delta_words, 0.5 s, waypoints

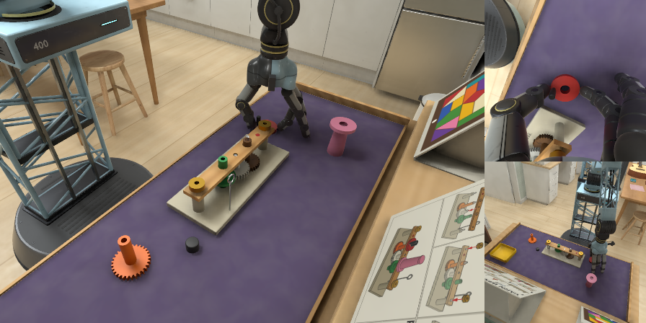R 81 443 670, 1 100 0, 100 -1 -7, 54, tips 0 -40 176, 30 95 176, 0 37 178, -30 98 176. Camera 1277, 3 65 76, 100 -4 0

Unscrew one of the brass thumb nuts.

R right 0 open 11t500494500i500519489m500505500r500515491
